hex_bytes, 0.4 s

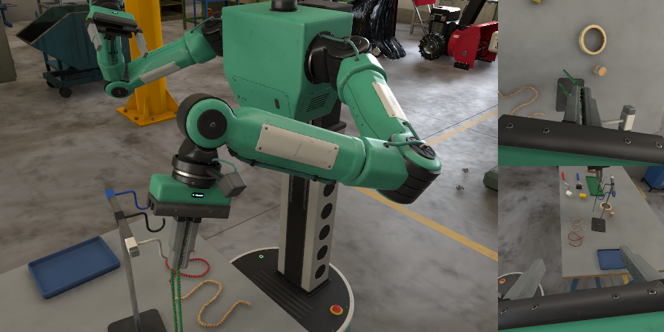R -317 248 1087, 39 53 -76, -76 -28 -59, 110. L -101 419 493, -20 93 -30, -87 -31 -38, 4. Camera 1530, 0 47 88, 100 -1 0

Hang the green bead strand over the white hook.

8008008018008008000007FB7EE8328008007FFFFF
